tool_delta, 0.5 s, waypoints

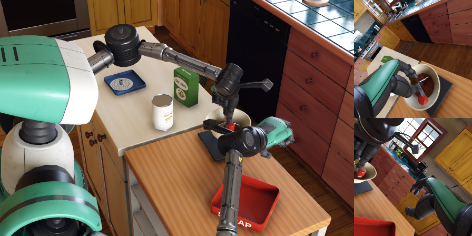R 253 751 868, 37 88 29, 60 -47 65, 44, tips 15 17 124, 24 76 125, 6 76 125, -10 40 66, -21 39 60. L 157 807 1071, 0 100 1, -7 1 -100, 17, tips 16 -30 124, 24 -61 125, 6 -63 125, -10 -43 56, -22 -42 51. Base. Camera 922, 0 61 79, 100 0 0

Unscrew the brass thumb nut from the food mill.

R502500499500500500501t500500500i500500500m500500500r500500500l500500500 L500499500500500554510t500505499i500494500m500495500r500501500l501501501 B500500500
